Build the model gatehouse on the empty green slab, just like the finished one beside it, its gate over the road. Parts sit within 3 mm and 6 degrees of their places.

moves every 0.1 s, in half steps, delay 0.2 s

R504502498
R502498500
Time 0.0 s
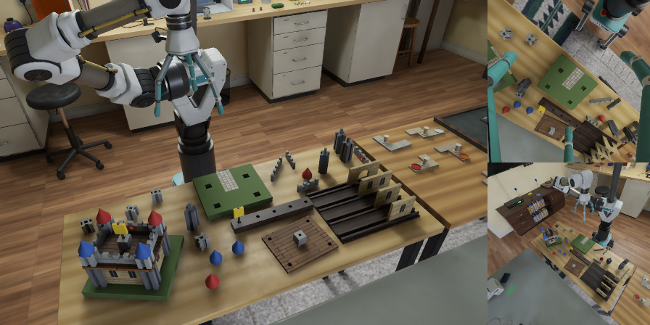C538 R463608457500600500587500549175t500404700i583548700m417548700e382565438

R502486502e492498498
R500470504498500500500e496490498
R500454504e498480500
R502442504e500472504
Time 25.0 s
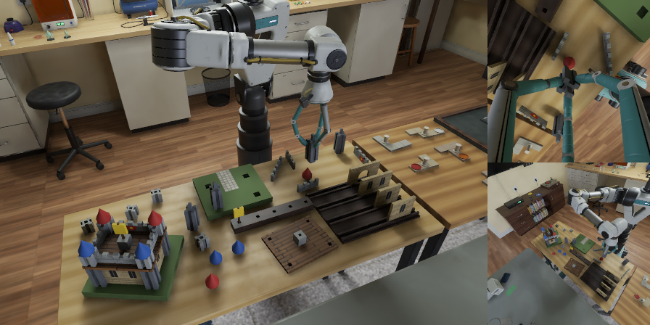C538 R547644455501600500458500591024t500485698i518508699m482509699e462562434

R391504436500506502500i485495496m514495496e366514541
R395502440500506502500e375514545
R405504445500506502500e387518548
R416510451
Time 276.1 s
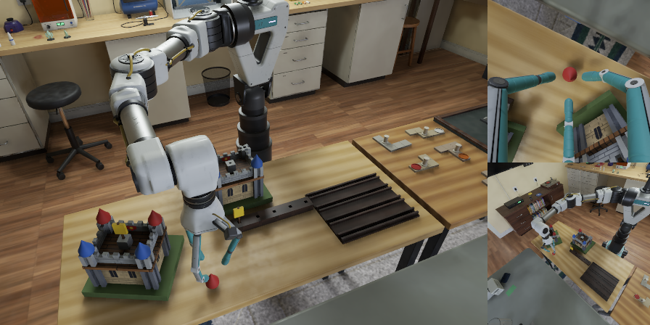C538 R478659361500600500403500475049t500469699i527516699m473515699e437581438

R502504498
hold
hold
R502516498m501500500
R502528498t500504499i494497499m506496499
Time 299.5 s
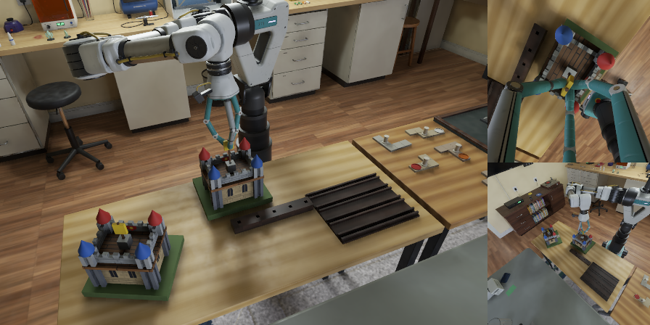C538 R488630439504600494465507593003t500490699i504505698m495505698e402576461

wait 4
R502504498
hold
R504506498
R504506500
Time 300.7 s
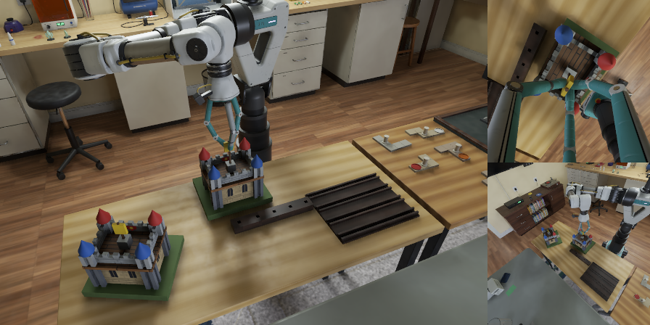C538 R488631439504600494465507593003t500490699i504505698m495505698e402576461

R504512498
R504514498
R502514498
R502516498
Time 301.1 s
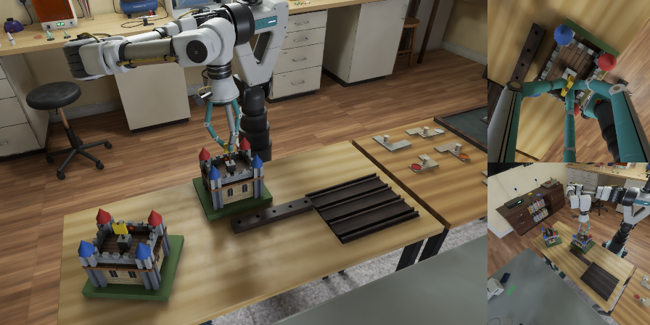C538 R488633439504600494465507593003t500490699i504505698m495505698e402576461

R502516500
R504516500
R504516498
R502514498
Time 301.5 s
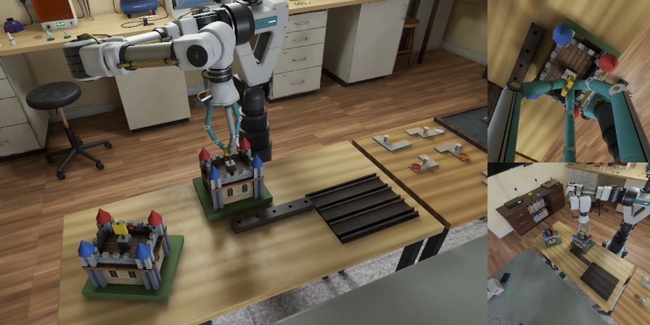C538 R488635439504600494465507593003t500490699i504505698m495505698e402577461

R502512498
hold
R504506498
R504506498
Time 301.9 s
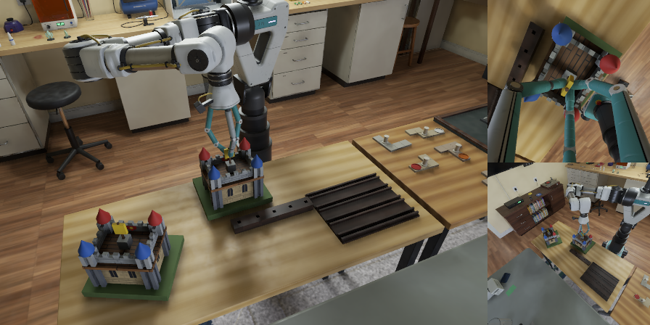C538 R488637439504600494465507593003t500490699i504505698m495505698e402577462

hold
hold
hold
Rt500508498i493493497m507494497
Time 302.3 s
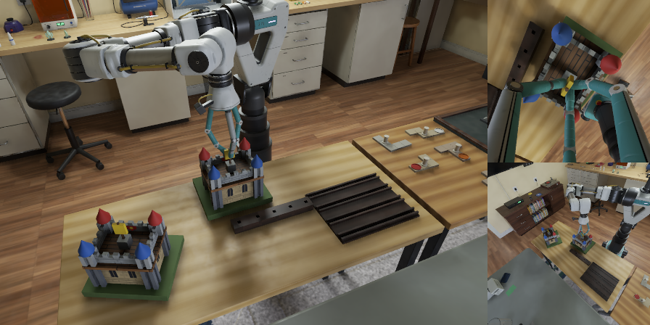C538 R488638439504600494465507593003t500490699i504505698m495505698e402577462

Rt500503499i497498499m502498499
Rt500499500i501500500m499500500
Ri501501500m499501500
Rt500499500i502501500m498501500
Rt500498500i502501500m498501500
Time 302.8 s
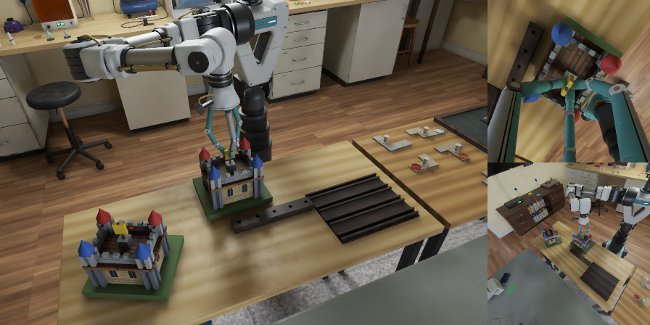C538 R488638439504600494465507593005t500489699i504506698m495506698e402578462

Rt500494500i507503500m494503500
Rt500488500i513505501m488505501
Rt500484500i517507501m484507501
Rt500483500i518508501m482508501
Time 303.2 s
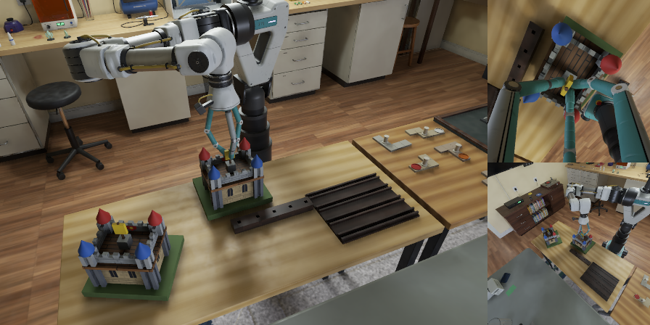C538 R488638439504600494465507593012t500486699i508507699m492507698e402578462

Rt500485500i516508500m484508500
Rt500491500
Rm495503500
hold
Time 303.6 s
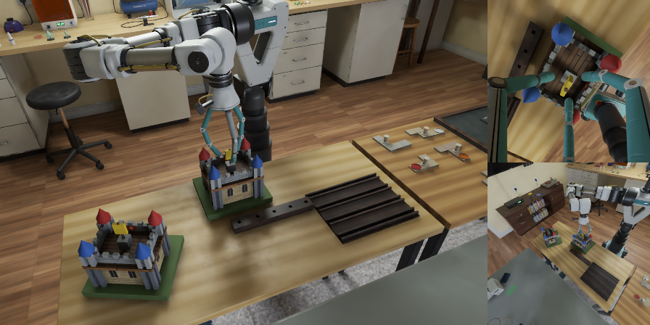C538 R488638439504600494465507593055t500465699i529517700m472516699e402578462

R502500500
R502486500
R502470500
R502452500502500502500
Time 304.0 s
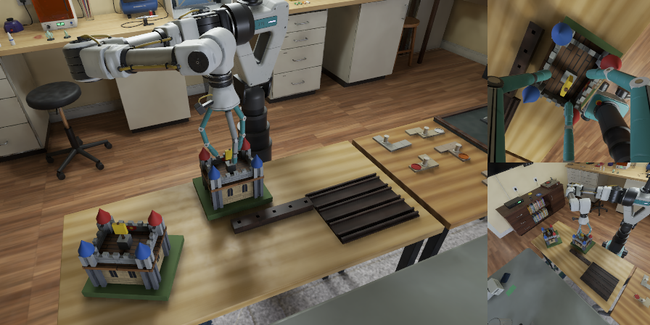C538 R488638439504600494465507593065t500461699i534519699m467519699e402578462

R502436500
R504422498506500504500
R504414498508500506500
R506414496508500506500e515472491
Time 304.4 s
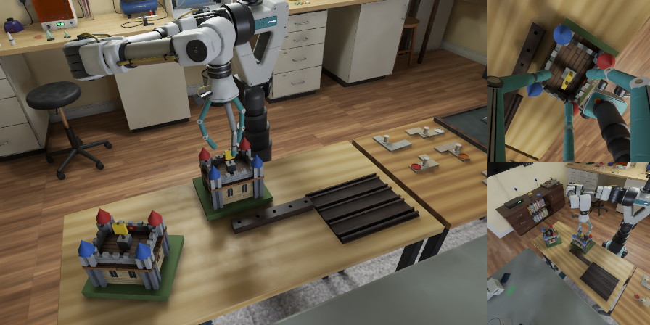C538 R487630439504600495465506593065t500461699i534519699m467519699e403576461

R506424494508500506500e510470495
R504448496e500480502
Re494494508
hold
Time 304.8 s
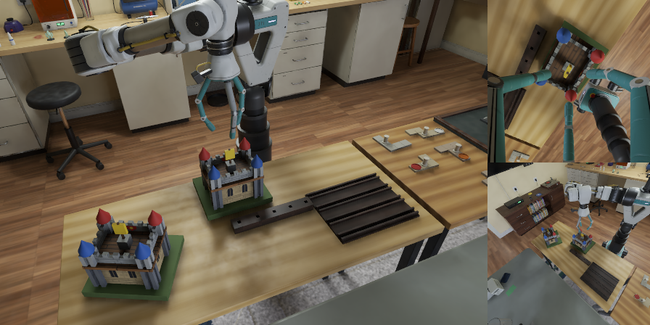C538 R488616439501600499465501594065t500461699i534519699m467519699e407571457

hold
hold
hold
hold
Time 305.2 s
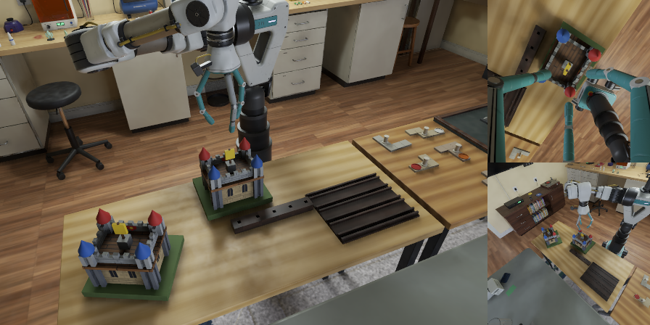C538 R488612439500600500465500594065t500461699i534519699m467519699e409569456

hold
hold
hold
hold
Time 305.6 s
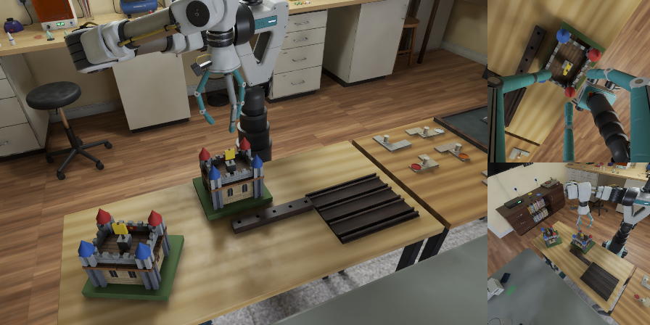C538 R488612439500600500465500594065t500461699i534519699m467519699e409569456

hold
hold
hold
hold
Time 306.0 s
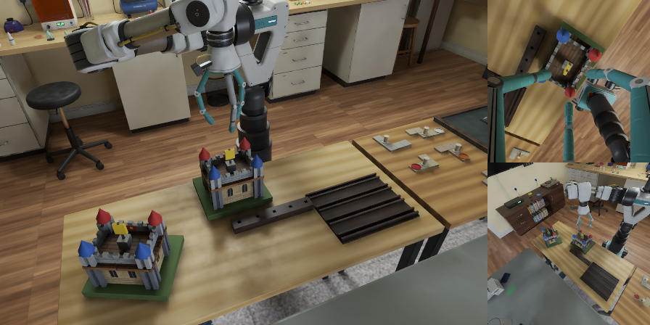C538 R488612439500600500465500594065t500461699i534519699m467519699e409569456

done
